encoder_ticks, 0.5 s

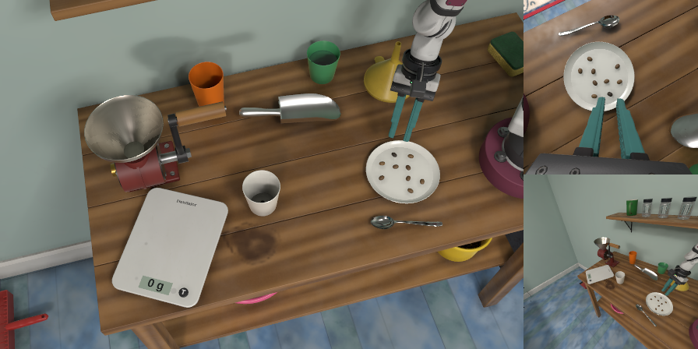R joints 87 24 141 -122 -31 -138, 97 -235 63, 34 6 -94, 19 -98 1, 18. Camera 779 -99 1040, -41 -29 -87, -52 86 -4
3038,2318,3652,661,1694,482,18

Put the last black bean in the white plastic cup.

3020,2349,3653,701,1723,438,18
